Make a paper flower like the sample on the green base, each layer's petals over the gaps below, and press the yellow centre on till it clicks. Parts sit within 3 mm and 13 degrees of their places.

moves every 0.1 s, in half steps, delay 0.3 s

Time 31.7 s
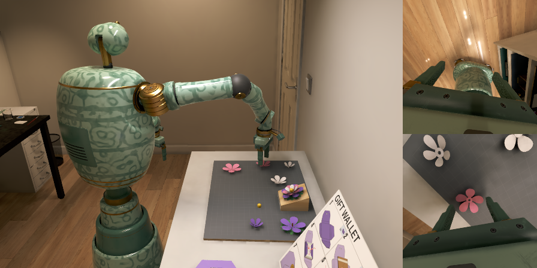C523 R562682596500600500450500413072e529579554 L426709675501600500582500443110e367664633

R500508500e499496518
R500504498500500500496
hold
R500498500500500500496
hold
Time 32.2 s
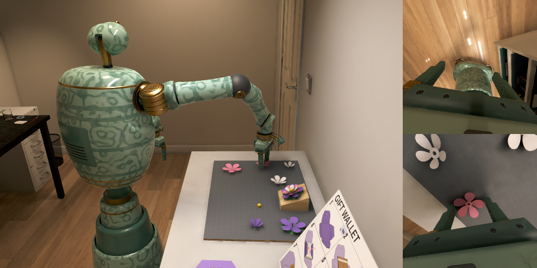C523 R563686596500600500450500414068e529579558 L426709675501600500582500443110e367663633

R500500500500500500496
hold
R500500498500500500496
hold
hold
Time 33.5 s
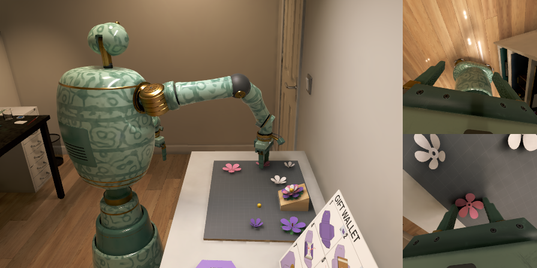C523 R563686596500600500450500414058e529579558 L426709675501600500582500443110e367664633

R500486498
R500472490
R502458467
R503452438500498500500
R503456418
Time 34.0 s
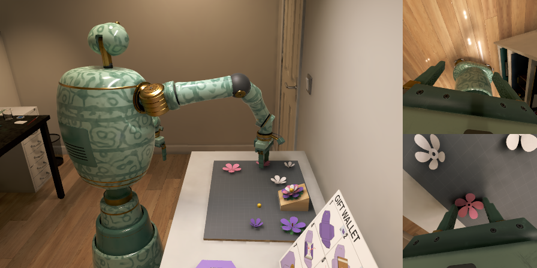C523 R563684595500600500450500414058e529577557 L426709675501600500582500443110e367664633

R503464406500498500500
R504470400500496500500e478492402
R504476400
R504480400498496500500
R503484398498496500500
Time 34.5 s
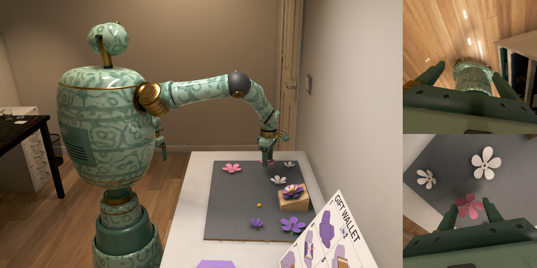C523 R563673574500600501451501413058e525572533 L426709675501600500582500443110e367664633

R503486398
R503486396498498500500
R505488393498496500500
R505492393
R505494395498498500500
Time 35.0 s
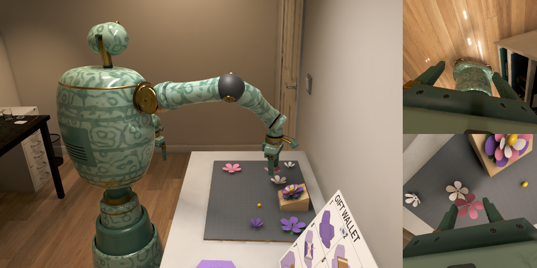C523 R564669548500600501454501411058e517567518 L426709675501600500582500443110e367664633

R505496397498496500500
R505498397
R503502396500498498500
R503506398500496498500e484518470
R503510398e486532466
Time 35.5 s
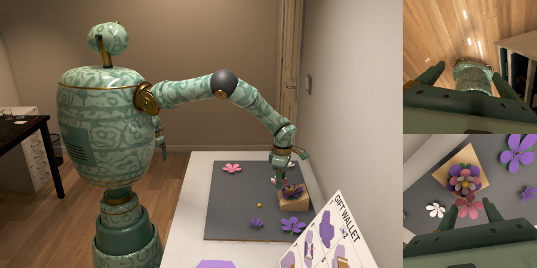C523 R565668520500600501457500410058e512565511 L426709675501600500582500443110e367664633

R504518400498498500500e486546466
R503526406498498500500e491554473
R502534424e497554484
R500538443498498500500e505550495
R500532467e506538501
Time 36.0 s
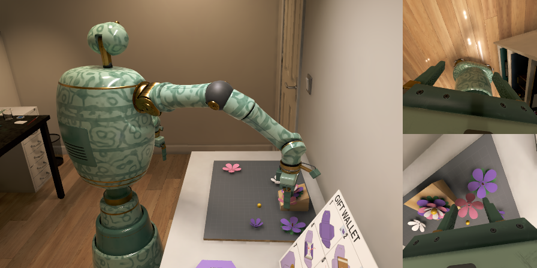C523 R566671496500600501459501409058e509571504 L426709675501600500582500443110e367663633

R501524486
hold
hold
hold
R498500500
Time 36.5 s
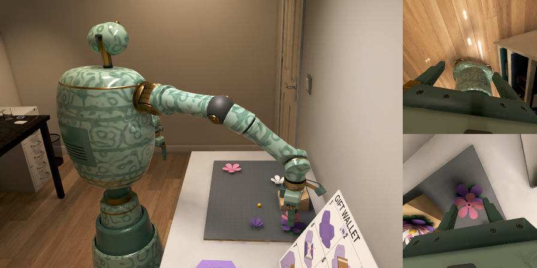C523 R567680485500600500461500408058e510583503 L426709675501600500582500443110e367663633

hold
R500500500
R504502497500494500500
R506508497500486500500
R504510499
R502512500500496500500
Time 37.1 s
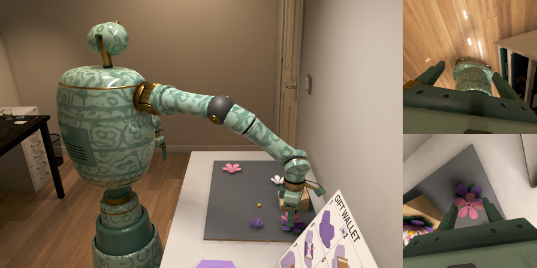C523 R567680485500600500461500408058e510583503 L426709675501600500582500443110e367663633

R500510500
R500512500
R500512500
R500512500
hold
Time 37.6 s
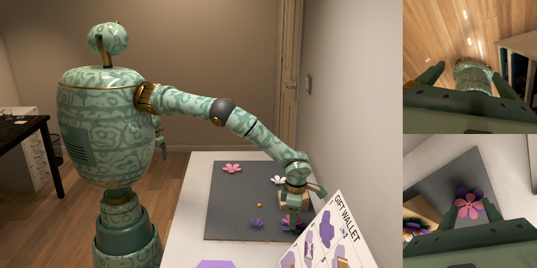C523 R567683485500600500466500406058e512586505 L426709675501600500582500443110e367663633

hold
hold
R498500500500500500512
hold
hold
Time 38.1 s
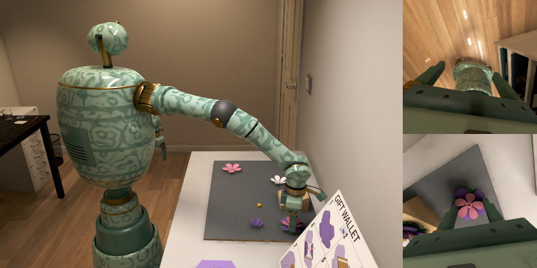C523 R568685485500600500466500406058e512587506 L426709675501600500582500443110e367663633

hold
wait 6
R500484502
R499470504e482482479
R497452519500498498500
R497440539500494498485
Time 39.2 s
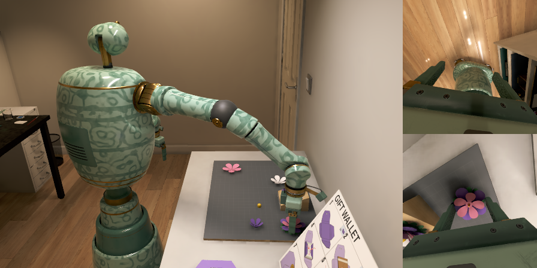C523 R567684485500600500467500406070e512586505 L426709675501600500582500443110e367663633

R500440563499492496500
R500454586499490496500
R501470595499488496500
R502480599499488494500
R505486603499488494500
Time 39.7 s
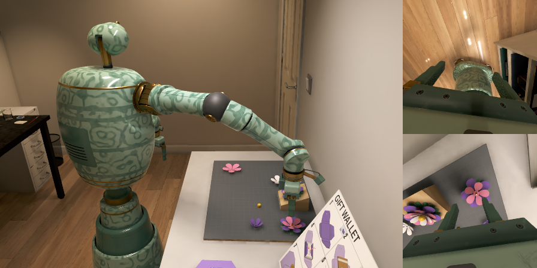C523 R567673493502600499470500405055e506578499 L426709675501600500582500443110e367664633

R509490602499488494500
R513496601501488496500
R514500599501488494500
R517502601501486494500
R519502600499486494500
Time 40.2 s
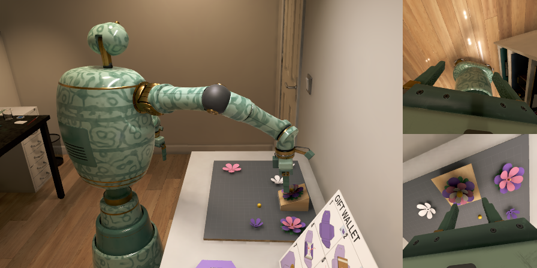C523 R569667522508600498481499402055e508574502 L426709675501600500582500443110e367664633

R523506600501488494500
R526508597501488494500
R528510596501488494500
R530510596501488494500
R534514595501488494500
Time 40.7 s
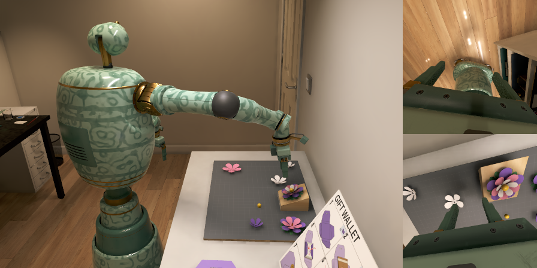C523 R574668549513599499493500400055e516584511 L426709675501600500582500443110e367664633

R536516593501488492500e529554570
R538518593501488492500
R539518588501488494500
R534522575499492496500
R529520560499496496500
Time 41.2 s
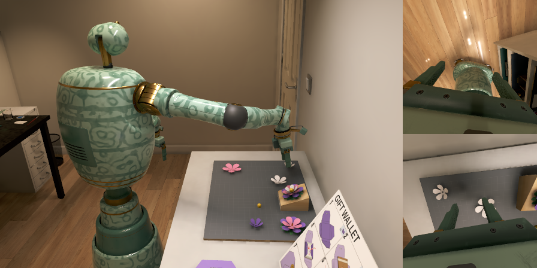C523 R583672574518598501504500400055e524600528 L426709675501600500582500443110e367663633

R519518537
R512516518
R505508505
hold
hold
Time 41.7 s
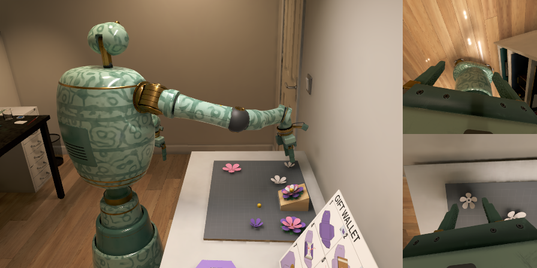C523 R591677591520598501509500400055e526608544 L426709675501600500582500443110e367663633

hold
hold
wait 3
R500508498502492500500
R497516496502484500500
R497522496500486500500
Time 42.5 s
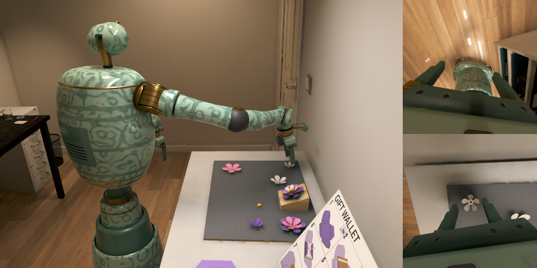C523 R591678591521598502509500400055e526608544 L426709675501600500582500443110e367663633

R498524498500490500500
R498522500500494500500
R498518500500498500496
R500512498
R500506498500500500496
